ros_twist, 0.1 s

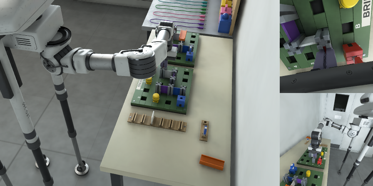R 620 295 872, 0 0 -100, -100 1 0, 3. Base. Camera 760 -872 1807, -16 71 -69, 98 22 0

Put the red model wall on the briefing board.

twist: {linear: {x: 0.000, y: 0.000, z: 0.000}, angular: {x: 0.00, y: 0.00, z: 0.00}}
gripper: {position: 0.015}
cmd_vel: {linear: {x: 0.000, y: 0.000}, angular: {z: 0.00}}
